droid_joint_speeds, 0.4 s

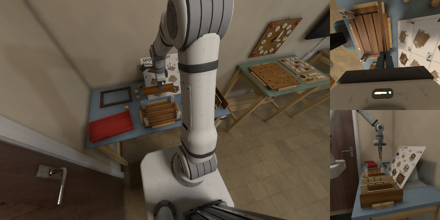R joints -3 20 114 -1 46 -84, 526 21 200, 0 -1 -100, 100 -4 0, 5. Torso joints 538. Base. Camera -7 132 738, 54 -15 -83, -26 -97 0

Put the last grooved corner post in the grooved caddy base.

[-0.03, 0.16, 0.05, 0.02, -0.22, -0.06, 1.00, 0.000, 0.000, 0.000, 0.000]
